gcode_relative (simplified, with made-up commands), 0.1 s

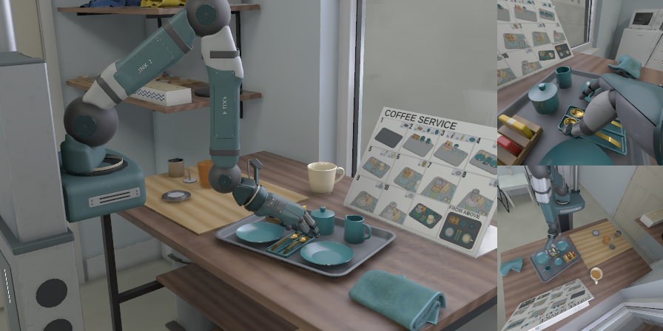R 469 -219 37, 60 19 -78, 30 -95 0, 43, tips 15 7 125, 15 86 126, 7 44 75. Base. Camera -328 -1204 586, 53 80 -29, 83 -56 -2

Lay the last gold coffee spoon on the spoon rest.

G91 G1 X3.2 Y3.7 Z0.0 A0.7 B-0.7 C0.0 S43.3
